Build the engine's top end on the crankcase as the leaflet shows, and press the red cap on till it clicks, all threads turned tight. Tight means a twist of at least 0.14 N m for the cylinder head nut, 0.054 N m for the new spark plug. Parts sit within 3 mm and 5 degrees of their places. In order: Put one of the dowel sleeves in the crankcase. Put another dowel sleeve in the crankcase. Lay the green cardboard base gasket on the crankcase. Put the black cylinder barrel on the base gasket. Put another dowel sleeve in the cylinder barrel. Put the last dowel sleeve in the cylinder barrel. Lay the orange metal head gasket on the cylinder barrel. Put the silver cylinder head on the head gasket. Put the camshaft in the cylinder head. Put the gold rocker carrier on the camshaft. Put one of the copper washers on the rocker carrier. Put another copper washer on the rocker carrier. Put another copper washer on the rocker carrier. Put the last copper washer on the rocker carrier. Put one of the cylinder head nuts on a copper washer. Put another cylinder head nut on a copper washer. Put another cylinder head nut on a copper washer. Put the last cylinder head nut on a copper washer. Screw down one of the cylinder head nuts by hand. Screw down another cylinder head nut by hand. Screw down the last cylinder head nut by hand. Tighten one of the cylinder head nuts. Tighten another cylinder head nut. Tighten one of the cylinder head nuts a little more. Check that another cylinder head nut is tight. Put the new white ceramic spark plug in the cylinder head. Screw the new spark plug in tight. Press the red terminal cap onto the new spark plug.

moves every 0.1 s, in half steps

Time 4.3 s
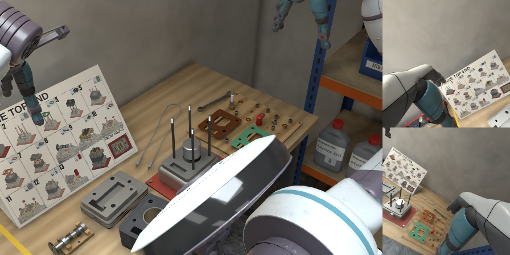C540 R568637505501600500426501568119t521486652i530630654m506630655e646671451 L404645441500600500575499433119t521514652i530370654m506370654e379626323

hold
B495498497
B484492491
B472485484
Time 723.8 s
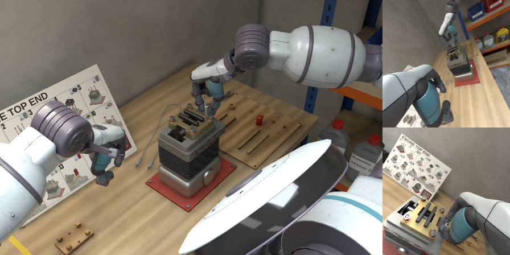C540 R509687492500600499424500565004t521540653i525574655m509555582e642648462 L452686430500600499474499404012t524465634i526419636m509446593e381658313

Rt490502500i509498500m500500503
Rt489506500i511495500
Rt492508500i507494500m500500502
Rt499508500i502493500m500500502
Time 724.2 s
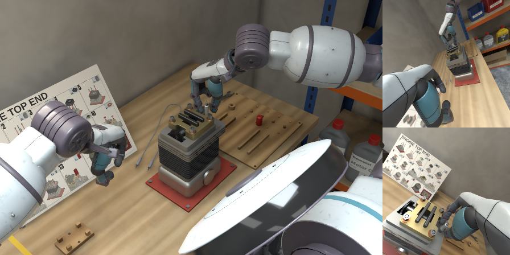C540 R509687493500600500424500565000t509546654i537570656m509555585e642648462 L452686430500600499474499404012t524465634i526419636m509446593e381658313

Rt505508499i497491498
Rt508508499i495490497
Rt507504500i495494498m500500501
Rt507502500
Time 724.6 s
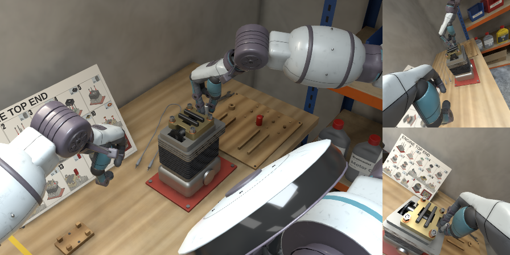C540 R509687492500600499424500565000t512550653i533566656m509555587e642648462 L451686430500600499474499404012t524465634i526419636m509446593e381658313

Ri497495498
Rt508503499i497495498
Rt509503498i496495497
Rt510504498i496494497m500500501
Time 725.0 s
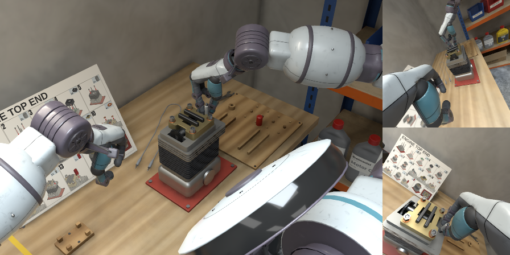C540 R509688492500600499424501565000t515547653i529569656m509555587e642648462 L451686430500600499474499404012t524465634i526419636m509446593e381658313

Rt510505498i496494497
Rt509506498
hold
Rt504498500i499501500
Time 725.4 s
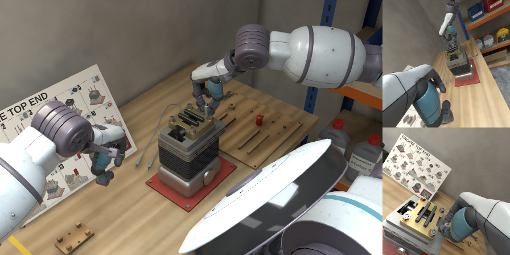C540 R509688492500600499424501565000t520545653i525570656m509555588e642648462 L452686430500600499474499404012t524465634i526419636m509446593e381658313

Rt503495500i499504500
Rt502495500i499504500
Rt497497500i502503500
Rt491500500i507499500
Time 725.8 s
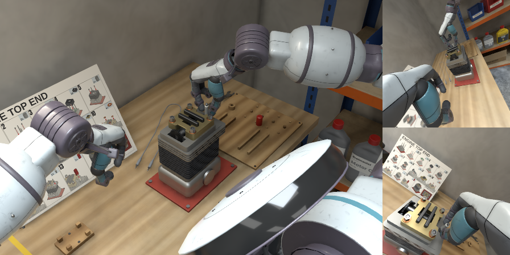C540 R509687492500600500424500565005t520540653i526575656m509555588e642648462 L451686429500600499474499404012t524465634i526419636m509446593e381658313

Rt488505500i511495500
Rt489507500i510493500
Rt495508500i505493500
Rt502508500i499492499
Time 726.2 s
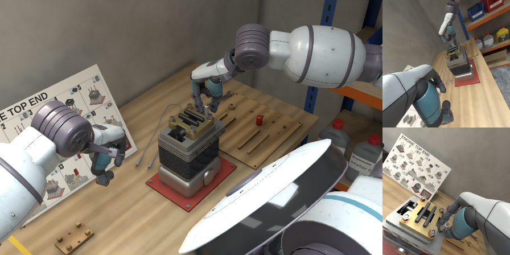C540 R509687493500600499424501565000t509547654i537568656m509555588e642648462 L452686430500600499474499404012t524465634i526419636m509446593e381658313

Rt507509499i495490497
Rt509505500i495493498
hold
Ri497495498
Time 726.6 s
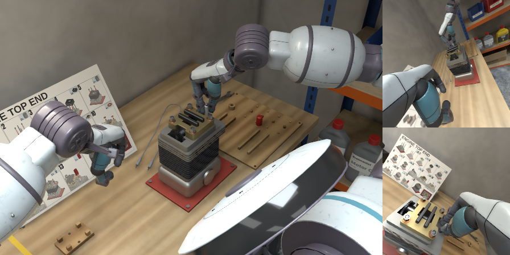C540 R509687492500600499424500565000t512550654i533567656m509555588e642648462 L451686430500600499474499404012t524465634i526419636m509446593e381658313

Rt508503499i497495498
Rt509503498i497495497
Rt509503498i496494497
Rt510504498i496494497
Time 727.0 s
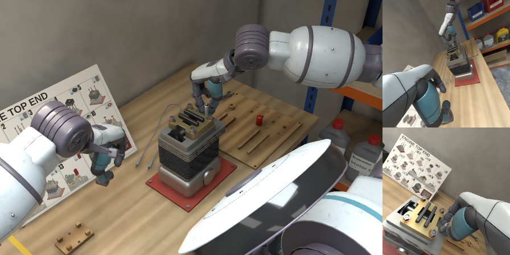C540 R509688492500600499424501565000t516547653i528569656m509555588e642648462 L451686430500600499474499404012t524465634i526419636m509446593e381658313

Rt509505498i496493497
Rt509506498i498493498
Rt505499500i498500500
Rt503497500i499502500
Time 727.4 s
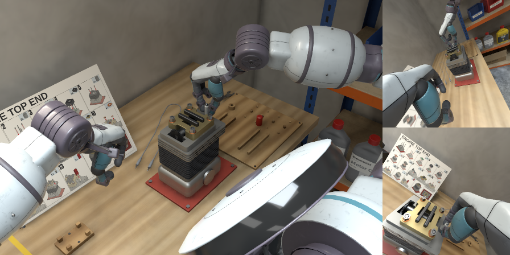C540 R509688492500600499424500565000t521544653i524571656m509555588e642648462 L452686430500600499474499404012t524465634i526419636m509446593e381658313

Rt502495500i499504500
Rt499496500i501503499
Rt494499500i506501500
Rt489503500i510497500
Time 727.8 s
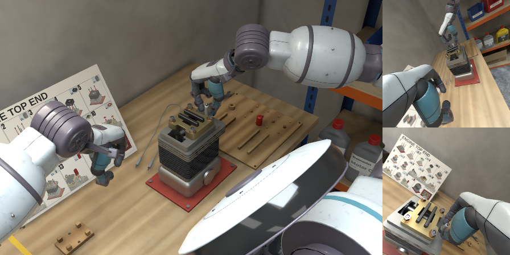C540 R509687492500600499424500565004t518540653i528574656m509555588e642648462 L451686429500600499474499404012t524465634i526419636m509446593e381658313

Rt488507500i511494500
Rt492508500i507493500
Rt499508500i501493499
Rt506508499i497491498
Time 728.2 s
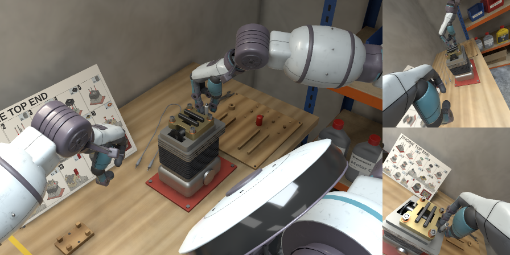C540 R509687493500600499424501565000t509548654i536568656m509555588e642648462 L452686430500600499474499404012t524465634i526419636m509446593e381658313

Rt508508499i495491498
Rt507503500i496494499
Rt507502500
Ri497495498
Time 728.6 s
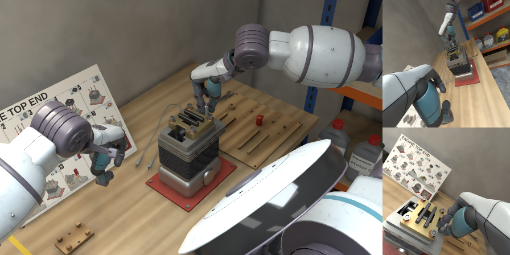C540 R509687492500600500424500565000t512550653i532566656m509555588e642648462 L451686430500600499474499404012t524465634i526419636m509446593e381658313

Rt509503499i497496498
Rt510503499i496496498
Rt511504498i496496497
Rt511505498i495496497
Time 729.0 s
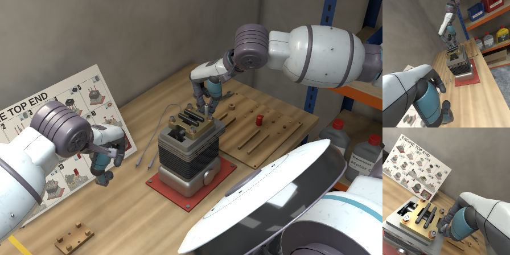C540 R508687492500600499424500565000t515546653i528568656m509555588e642648462 L451686430500600499474499404012t524465634i526419636m509446593e381658313

Rt511506498i497495497
hold
Rt504497500i500501500
Rt502495500i499504500
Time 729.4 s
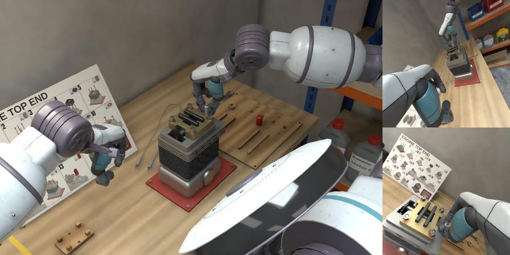C540 R509688492500600499424500565000t521544653i524572656m509555588e642648462 L452686430500600499474499404012t524465634i526419636m509446593e381658313

Rt502495500i500504500
Rt496497500i503502500
Rt491501500i509499500
Rt487505500i511495500
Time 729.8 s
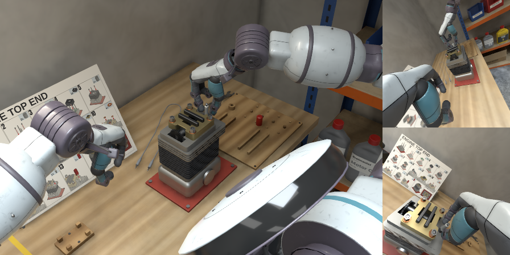C540 R509687492500600499424500565003t516541653i530574656m509555588e642648462 L451686430500600499474499404012t524465634i526419636m509446593e381658313

Rt490507500i510494500
Rt496508500i503493499
Rt504509499i498491498
Rt508509499i495490498
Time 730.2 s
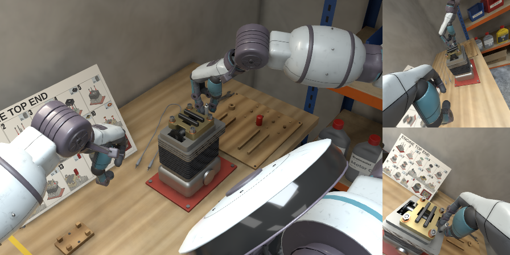C540 R509687492500600499424500565000t511550653i535566655m509555588e642648462 L452686430500600499474499404012t524465634i526419636m509446593e381658313

Rt508505500i496494499
hold
Rt507502500i497495498
Rt508503499i496496498
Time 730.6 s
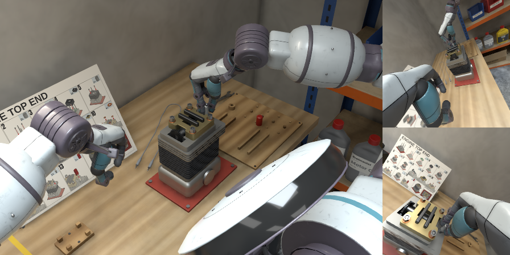C540 R508687492500600500424500565000t512549654i532565656m509555588e642648462 L451686430500600499474499404012t524465634i526419636m509446593e381658313

Rt509503499i496496498
Rt510504498i496496497
Rt511505498i496496498
Rt512506498
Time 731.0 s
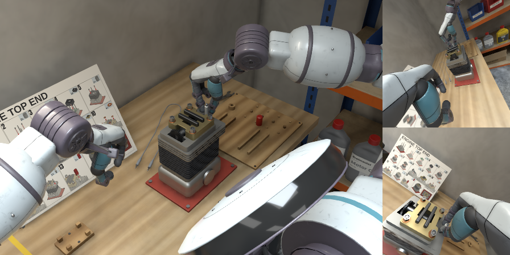C540 R509688492500600499424500565000t517546653i526570656m509555588e642648462 L451686430500600499474499404012t524465634i526419636m509446593e381658313

hold
Rt505498500i499500499
Rt504495500i499503499
Rt504494500i499505499
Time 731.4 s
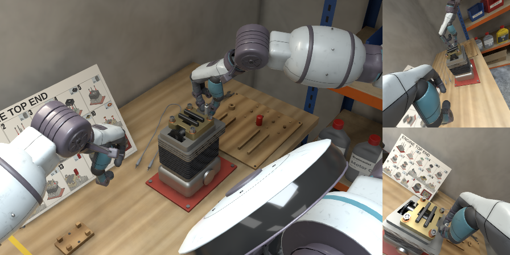C540 R509688492500600499424500565001t522542653i524572655m509555588e642648462 L451686430500600499474499404012t524465634i526419636m509446593e381658313

Rt499497500i502503500
Rt492500500i506500500
Rt488504500i511496500
Rt488507500i511493500
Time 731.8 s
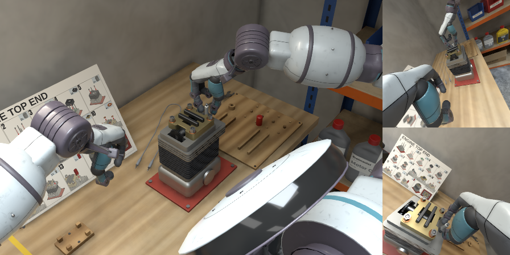C540 R509687492500600499424500565001t513542654i533572655m509555588e642648462 L451686430500600499474499404012t524465634i526419636m509446593e381658313

Rt494508500i506493500
Rt501508499i500493499
Rt507509499i496491498
Rt508508499i495491498
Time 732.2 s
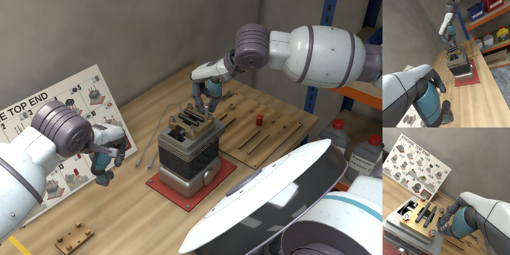C540 R509687492500600499424500565000t512551653i535566656m509555588e642648462 L451686430500600499474499404012t524465634i526419636m509446593e381658313

Rt507503500i496494499
Ri497495498
Rt508502500i497495498
Rt508503499i496496498
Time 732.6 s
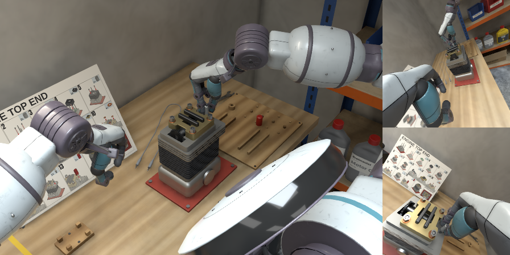C540 R508687492500600499424500565000t512549653i531565656m509555588e642648462 L451686430500600499474499404012t524465634i526419636m509446593e381658313

Rt510503499i496496498
Rt512504499i496497498
Rt512505499i496496498
Rt513505499
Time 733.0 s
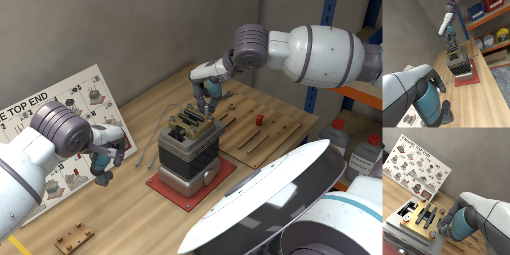C540 R508687492500600499424500565000t512546653i526566656m509555588e642648462 L451686430500600499474499404012t524465634i526419636m509446593e381658313

Rt513506498i498496498
Rt510496500i498506500
Rt510494501i498509500
Rt507495501i500508500
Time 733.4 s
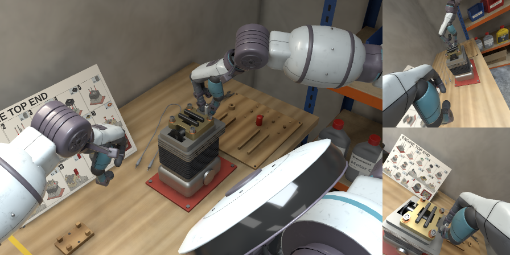C540 R509687492500600499424500565002t521541653i524572656m509555588e642648462 L452686430500600499474499404012t524465634i526419636m509446593e381658313

Rt497498500i504504499
Rt490502500i509499500
Rt487506500i511494500
Rt491508500i508493500
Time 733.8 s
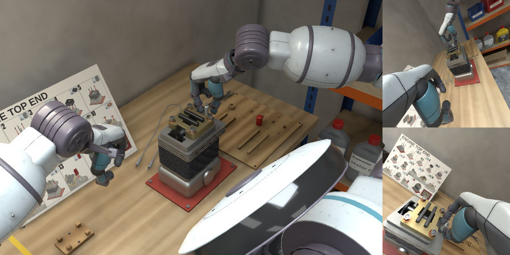C540 R509687492500600499424500565000t510543654i535571656m509555588e642648462 L451686430500600499474499404012t524465634i526419636m509446593e381658313

Rt498508500i502493499
Rt505508499i497491498
Rt508508499i495491498
Rt508504500i496494499
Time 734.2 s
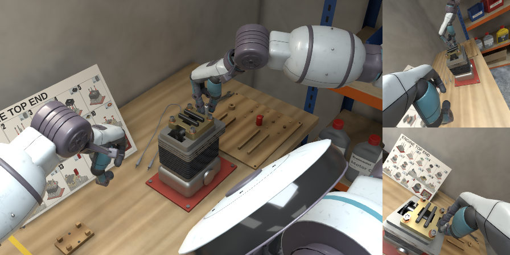C540 R509687492500600500424500565000t512551653i533566656m509555588e642648462 L451686430500600499474499404012t524465634i526419636m509446593e381658313

hold
Rt508503500i498495498
Rt508503499i497495498
Rt509503498i496495497
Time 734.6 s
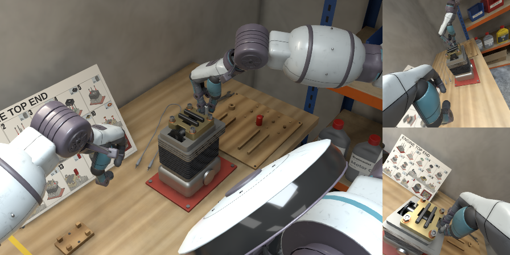C540 R508687492500600499424500565000t512549653i531566656m509555588e642648462 L451686430500600499474499404012t524465634i526419636m509446593e381658313

Rt511503498i496496497
R504500499t512504499i496496498
Rt513505499
Rt512504499i498494498
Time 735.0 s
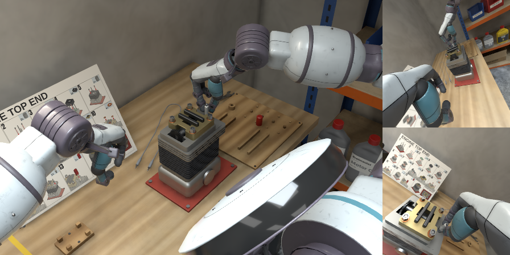C540 R509688493500600499424500565000t516549652i525569656m509555588e642648462 L452686430500600499474499404012t524465634i526419636m509446593e381658313

Rt508503499i500494498
Rt507497501i500499499
Rt506492502i499505500
Rt506491501i499506500
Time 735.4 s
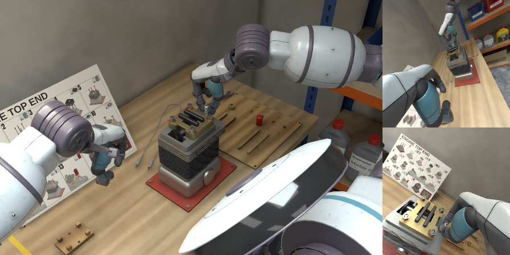C540 R509688492500600499424500565000t520543653i524572656m509555588e642649462 L452686430500600499474499404012t524465634i526419636m509446593e381658313

hold
Rt500497500i500502500
Ri501501500
hold
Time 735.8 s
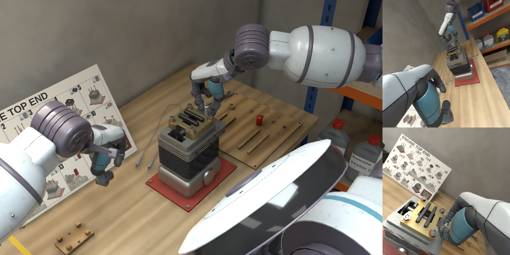C540 R509687492500600499424501565006t522539653i524575656m509555588e642648462 L451686430500600499474499404012t524465634i526419636m509446593e381658313

Rt500501500i500501500m500500501
Rm500499505
hold
hold
Ri500500499
